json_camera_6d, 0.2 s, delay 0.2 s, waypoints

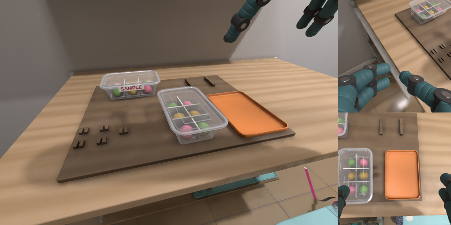R 167 -134 222, -5 49 87, 96 -21 17, 126, tips 0 -74 145, 12 73 147, -12 73 147. L -373 -42 160, 22 24 94, 94 21 -28, 12, tips 0 15 146, 12 -14 147, -12 -14 147. Base. Head -14 36. Camera 233, 0 -81 -59
{"right": {"position": [0.167, -0.134, 0.222], "rotation": [-0.264, -0.850, 0.456, 0.963, -0.205, 0.174], "gripper": 0.126, "thumb": [0.000, -0.074, 0.145], "index": [0.012, 0.073, 0.147], "middle": [-0.012, 0.073, 0.147]}, "left": {"position": [-0.373, -0.042, 0.160], "rotation": [0.270, -0.946, 0.181, 0.937, 0.214, -0.276], "gripper": 0.012, "thumb": [0.000, 0.015, 0.146], "index": [0.012, -0.014, 0.147], "middle": [-0.012, -0.014, 0.147]}, "base": [0.000, 0.000, 0.000], "head": [-0.249, 0.630]}

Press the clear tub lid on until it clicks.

{"done": true}
